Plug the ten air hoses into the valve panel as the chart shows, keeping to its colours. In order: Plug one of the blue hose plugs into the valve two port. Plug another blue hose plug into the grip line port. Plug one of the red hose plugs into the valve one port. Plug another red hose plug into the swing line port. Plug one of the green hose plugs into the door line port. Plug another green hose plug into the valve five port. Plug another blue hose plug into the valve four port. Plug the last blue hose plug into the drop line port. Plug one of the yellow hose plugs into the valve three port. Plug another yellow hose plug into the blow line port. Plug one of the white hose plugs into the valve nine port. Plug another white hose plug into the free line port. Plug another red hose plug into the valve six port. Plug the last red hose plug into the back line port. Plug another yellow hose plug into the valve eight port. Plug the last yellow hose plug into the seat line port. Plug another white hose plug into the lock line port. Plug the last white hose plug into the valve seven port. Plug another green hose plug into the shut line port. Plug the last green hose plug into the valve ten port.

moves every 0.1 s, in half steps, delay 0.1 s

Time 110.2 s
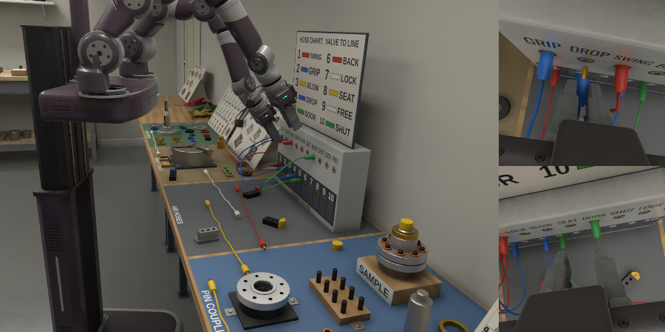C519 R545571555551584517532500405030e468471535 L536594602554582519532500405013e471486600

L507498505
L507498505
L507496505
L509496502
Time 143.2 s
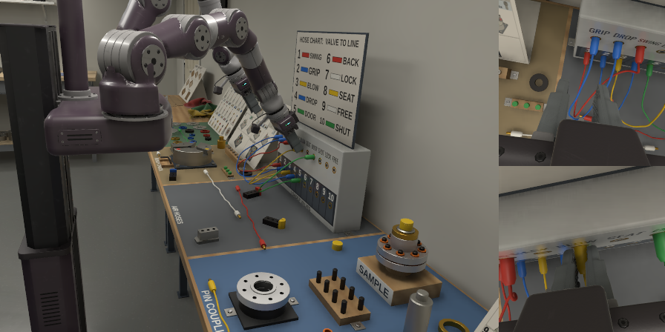C519 R550594574553583517532499405029e491501519 L515571613551584517532500405029e459461578

R498496496
hold
R494488495
R489476493
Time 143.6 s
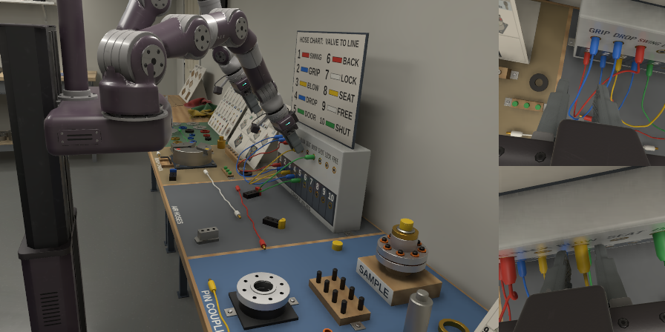C519 R550594574553583517532499405030e491500518 L515571613551584517532500405029e459461578

R481456484500502500500 L498498496500498500500
R476440474500506500500 L497496492500494500500
R478438454500512500500 L497496486502488500500
R483448430500520500500 L498494480502480498500
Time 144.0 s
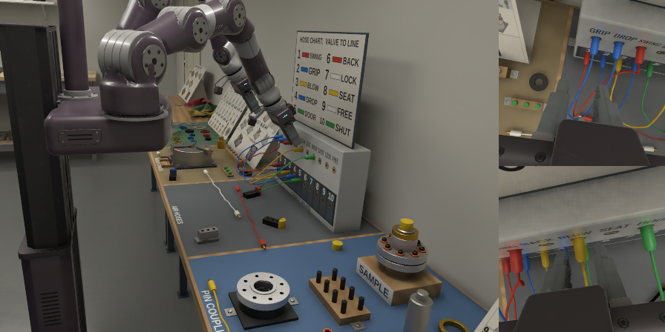C519 R546584571553583516529500404030e488488516 L515570612550584519535500406029e459461577

R487462406500528500500 L498492476502472498500
R492472393498532500500 L497494472502468500500
R494480397498532502500 L497494470500468500500e494506455
R493484409498530500500 L497494472498472498500e507498469
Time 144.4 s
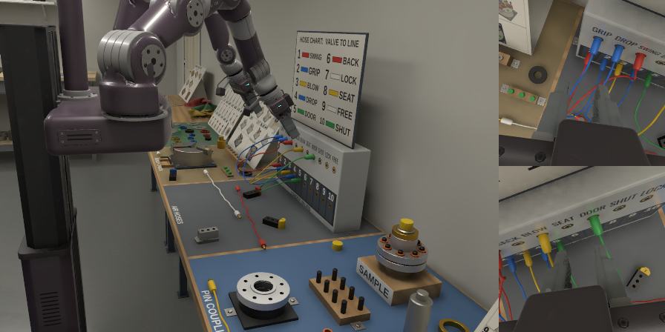C519 R544577552556583506510500401030e486476509 L515570608546584529553500415029e457462567

R494484415498528500500 L496496476500472500500e516492479
R495482407498530500500e502482484 L498496476500470500500e528486481
R492482393498534500500 L497494472502466500500
R491480385500536500500 L493494467502464500500
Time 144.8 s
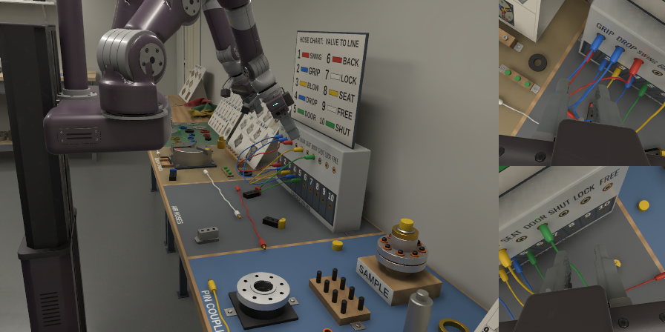C519 R543573533556583494489499401030e486469502 L515569602540584538570499428029e462459563

R491478387500536500500 L493494467502464500500
R491480393498534500500 L495494469502466498500
R491482405498530500500 L495494473500470498500
R493486427498524500500 L494496479500476500500
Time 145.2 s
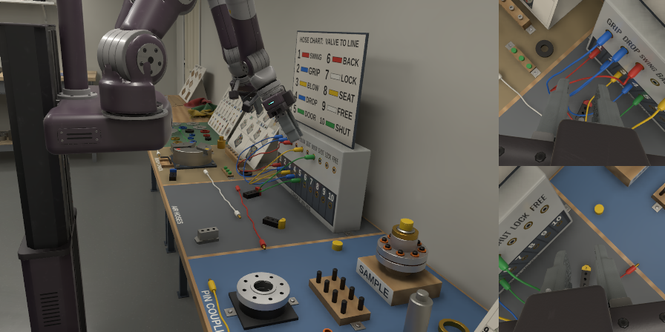C519 R541569511553583481466500406030e486462494 L514568596529583548586500448029e467458557

R495490451498516500500 L495498487500484500500
R497496474498510500500 L499498494500492500500
hold
hold
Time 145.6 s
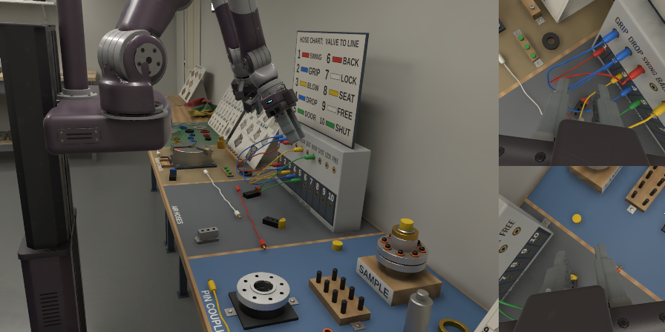C519 R540568503551583475457500410030e486461491 L514567593524583550590500457029e468458555

hold
B500503500
B498513500
B496527500
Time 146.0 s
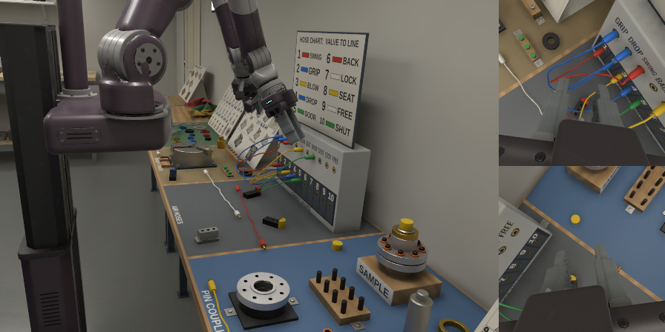C519 R540568503550583475456500410030e485461493 L514567594524583550590500457029e467458557

R493496507 B493540500
B492550500
B491557500
B490560500
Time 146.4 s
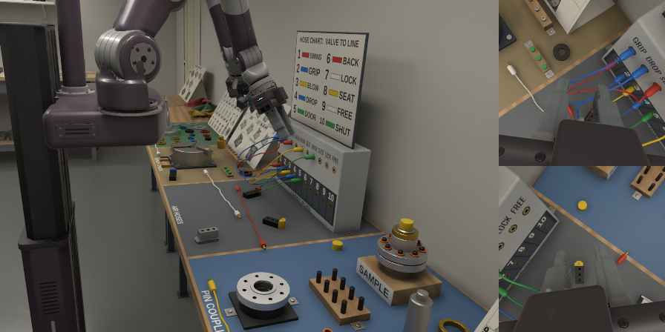C519 R532568519551583475456500410030e476461511 L505567610524583550590500457029e458458575

B490558499
B491553499
B493545500
B495534500
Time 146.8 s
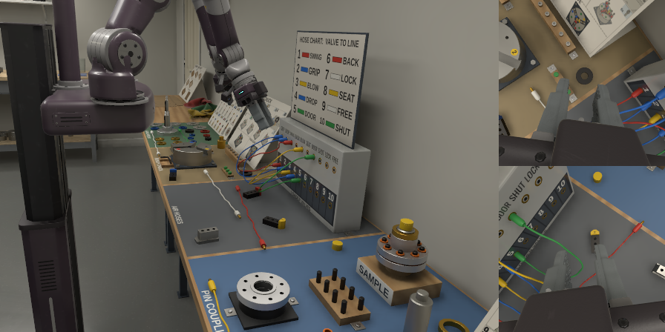C519 R520568541551583475456499410030e465461531 L494568632524583550590500457029e447458595

B497521500
hold
L501496490
hold
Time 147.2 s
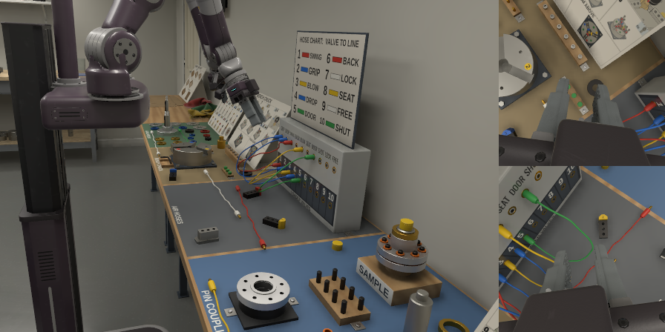C519 R517568548551583475456499410030e463461536 L490568639524583550590500457029e445458599

hold
hold
hold
hold
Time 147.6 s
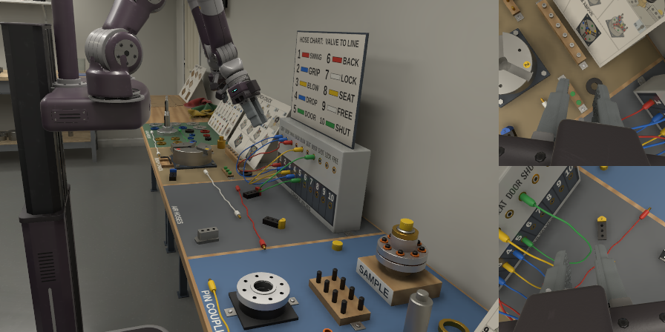C519 R517568547550583475456500410030e463461536 L491567638524583550590500457029e445458599

hold
hold
hold
R492510495500504500500 L492510495500496500500
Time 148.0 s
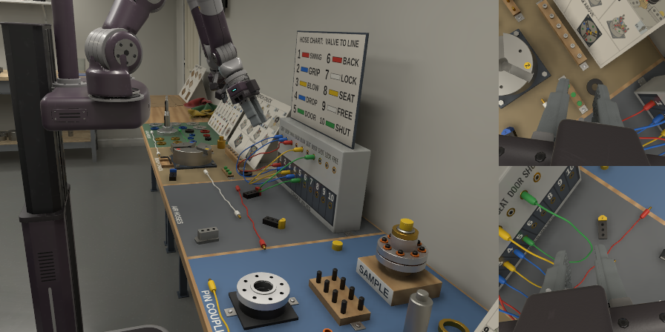C519 R517568547550583475456499410030e463461536 L491567638524583550590500457029e445458599

R483520492500510500500 L482522494500490500500
R465528485500518500500 L465530489500480500500
R448532477500526500500 L445532483502472500500
R437534470500532498500 L436534478502468498500
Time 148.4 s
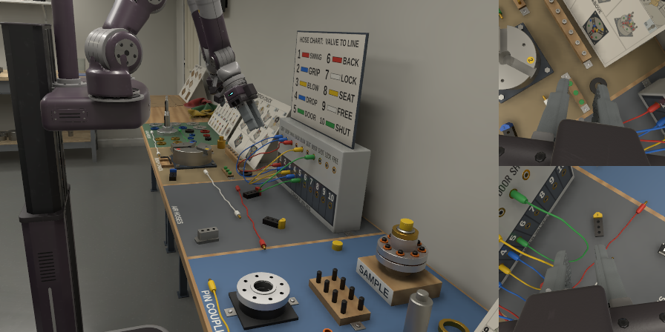C519 R512573545548583470448499415030e463464539 L486573636519583552594500467029e448461598

R437538470500534498500 L434540476502466498500
R450556475500534500500 L448556481500464500500
R468574483500534502500 L465574489500464502500
R481588490500534500500 L480590494500466502500
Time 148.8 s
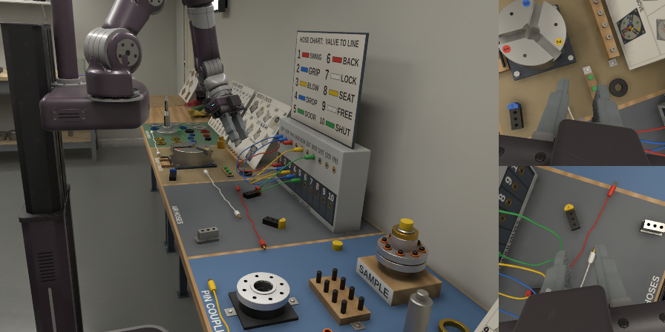C519 R501583540540582460429500430030e464473546 L474583632505583556600499491029e455470596

R487596493500534500500 L486598497502466500500
R488598495500534500500 L488598497502464500500
R486596495500532500500 L486596495500466498500
R492594495500528498500 L487594493500470498500
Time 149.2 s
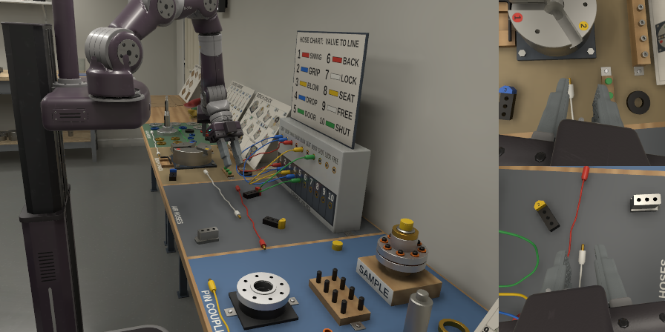C519 R498604539528582450413499451030e471492554 L471605632489582556598501518029e466491597

R500590498502524498500 L488590495500476498500
R512578503502516500500 L494578497500484500500
R522566506502508500500 L498566498500490500500
R522548506 L498546498
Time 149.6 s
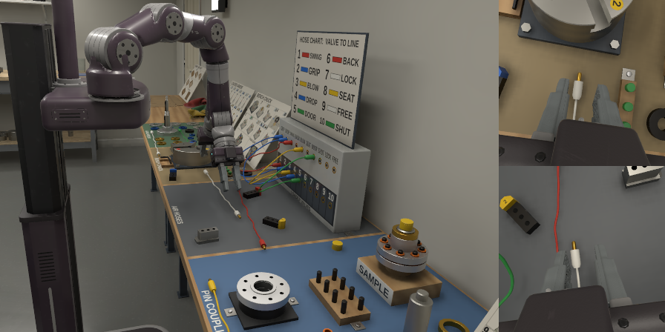C519 R499622539520581445406499465030e476510556 L469623631480581554594501534029e471509598

R516530504 L498528498
R508512501 L498512498
hold
hold
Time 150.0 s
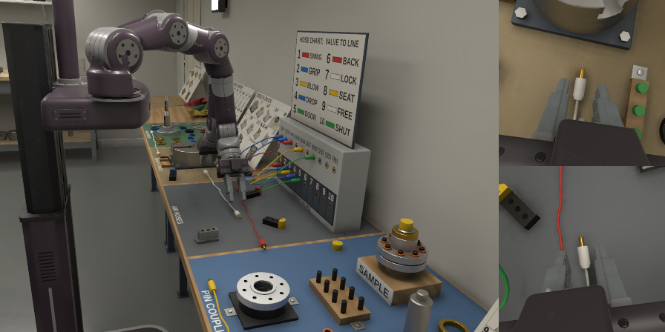C519 R502628539520582446406500465030e477515555 L469629631480582554594500535029e471513598

R500498500
R500500500 L498500500
R500514498500502500500 L498514504
R500530496 L495530508498500498500
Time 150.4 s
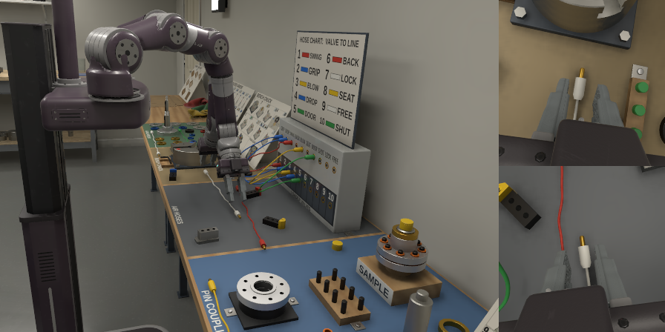C519 R503629540520582446406500465030e477516555 L469629631480582554594500534029e471514598

R502536496 L495536506
R500532496 L498532504
R498526498 L498526500
R498518498 L498518498
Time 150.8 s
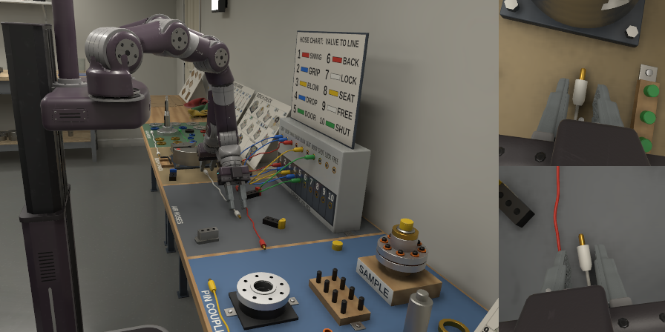C519 R503636539519582446406500466030e477523555 L469637633480582553594500535029e471521600

R498510498 L498510498
hold
R500500500
hold
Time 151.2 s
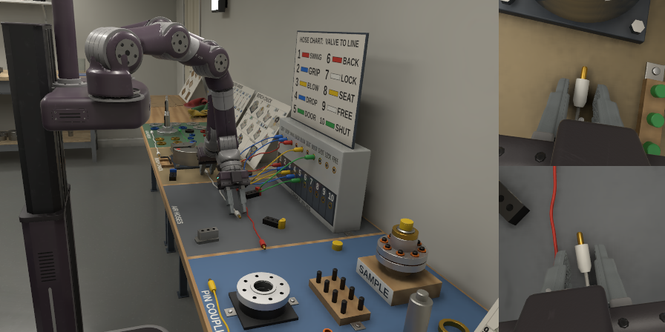C519 R503638539519582446406500466030e477525555 L468639633480582553594500534029e471522600

hold
R498500498502500500471 L500498498500500500471
hold
hold
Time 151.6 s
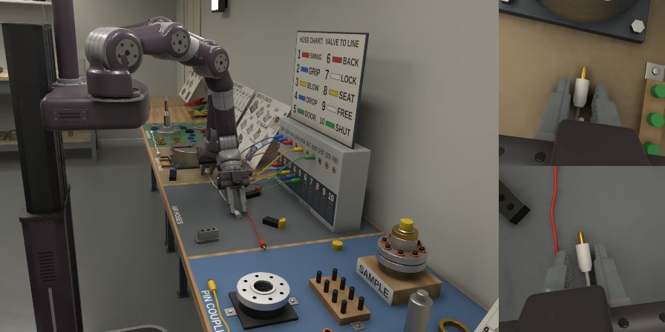C519 R503638539519582447406500466014e477525555 L469639633480582553594500535014e471522600

hold
hold
hold
R490486495 L498486498
R481470492 L498470498
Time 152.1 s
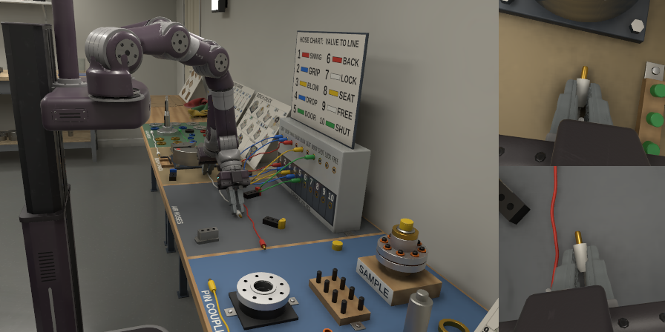C519 R503638539519582447406500466014e477524555 L469638633481582553594500534013e471521600

R477446492500496500500 L500446496500504500500
R477428490498490500500 L503428492502510500500
R487416489498482500500 L507416487502518500500
R499410488498474500500 L512410483500524502500
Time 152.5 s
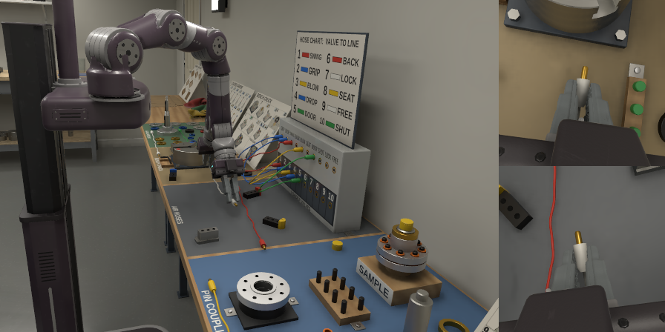C519 R499624538524582449409500459014e474509555 L470625631485582555596499527013e470508597

R511406491500468500500 L516406481500528502500
R515408493500464500500 L518406482502532502500
R517408494498464500500 L518408480502532500500
R517408494498464500500 L518408480500532500500
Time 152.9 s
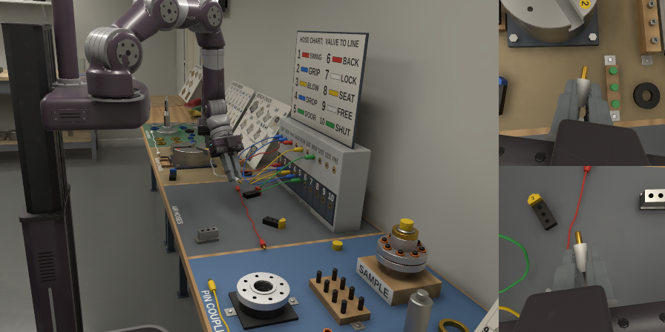C519 R501605536536583456422501437014e471489551 L474605627498582557600499505013e465488593

R517406496498464500500 L518408480500532500500
R517408494498464500500 L520408480502534502500
R519412492498464500500 L522410478502534502500
R521418490500464500500 L525416474500534500500
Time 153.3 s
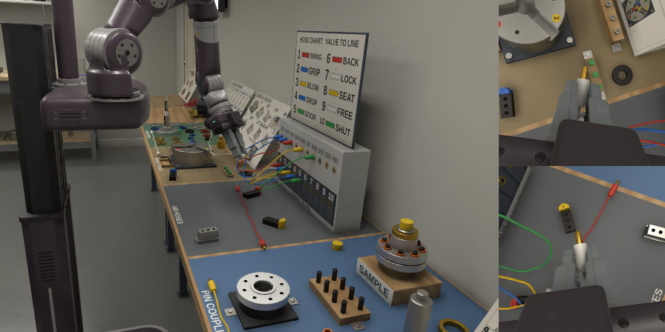C519 R505586535546582467442500419014e466471541 L478586623511582556598500481013e455470589

R530434483500464500500 L534434463500534500500
R541452474498466500500 L547454450502534500500
R554474463498468500500 L560476438502536502500
R563490456500468500500 L569490430500536500500
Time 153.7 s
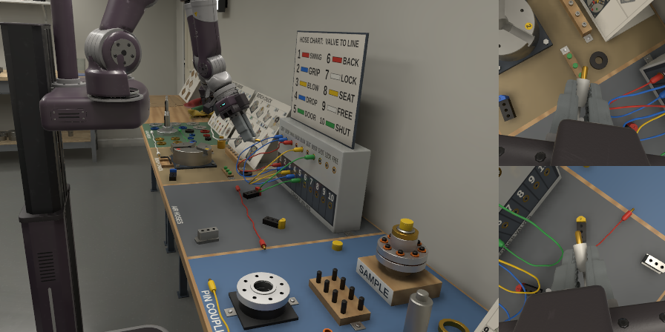C519 R513575530553582479464499407014e466462529 L488575613525582552590500457013e450463584

R565498454502468500500 L572498425498536500500
R563498454502470498500 L572498421498538500500
R561496456500470498500 L572498421500538500500
R560496458500468500500 L570498420500538498500
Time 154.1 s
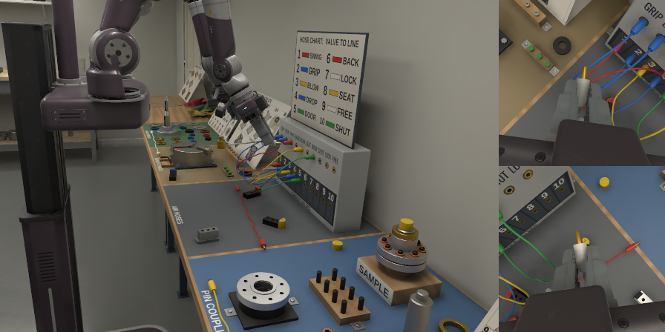C519 R528575520556583492486500401014e471463515 L503575597537582544576501434013e452465576

R562498458500468500500 L572498419498538498500
R562498458500470498500 L572500417498538500500
R560494458500470498500 L572504419498538500500
R558492459500470500500e529510451 L570508420498538498500e511516487
